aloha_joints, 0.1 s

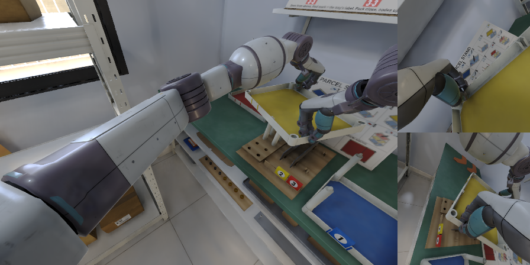R joints -26 132 53 122 78 -52 41, 662 -153 265, 2 -21 -98, 84 54 -10, 0, tips 22 49 153, 31 66 155, 6 67 154. L joints 108 4 -66 48 66 -50 -20, 1026 -152 267, 37 0 -93, -54 82 -21, 0, tips 22 -48 152, 33 -65 154, 9 -67 154. Torso joints 450. Base. Head 23 42. Camera 207 32 593, 69 29 -67, 39 -92 0
[1.885, 0.066, -1.147, 0.838, 1.153, -0.866, -0.354, 0.00, 0.022, -0.048, 0.152, 0.033, -0.065, 0.154, 0.009, -0.067, 0.154, -0.453, 2.303, 0.922, 2.131, 1.355, -0.900, 0.716, 0.00, 0.022, 0.049, 0.153, 0.031, 0.066, 0.155, 0.006, 0.067, 0.154, 0.450, 0.000, 0.000, 0.000, 0.396, 0.734]

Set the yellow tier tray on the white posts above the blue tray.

[1.885, 0.059, -1.146, 0.823, 1.156, -0.863, -0.363, 0.00, 0.024, -0.067, 0.144, 0.031, -0.057, 0.150, 0.008, -0.056, 0.149, -0.457, 2.305, 0.922, 2.121, 1.365, -0.897, 0.705, 0.00, 0.023, 0.071, 0.145, 0.029, 0.050, 0.148, 0.006, 0.061, 0.151, 0.450, -0.010, 0.011, -0.032, 0.398, 0.734]
